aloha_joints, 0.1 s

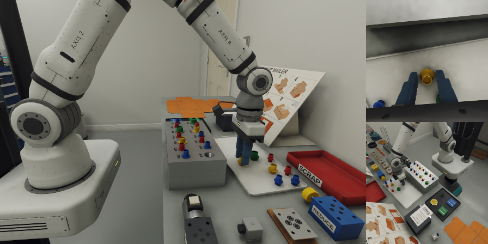R joints -1 29 107 0 44 -1, 568 6 831, -1 0 -100, -3 100 0, 30. Torso joints 395. Base. Camera 350 -456 1114, 8 94 -34, 100 -8 1
[-0.012, 0.509, 1.872, 0.003, 0.771, -0.022, 0.27, 0.395, 0.000, 0.000, 0.000]

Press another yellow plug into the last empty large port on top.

[-0.012, 0.509, 1.872, 0.003, 0.771, -0.022, 0.00, 0.395, 0.000, 0.000, 0.000]
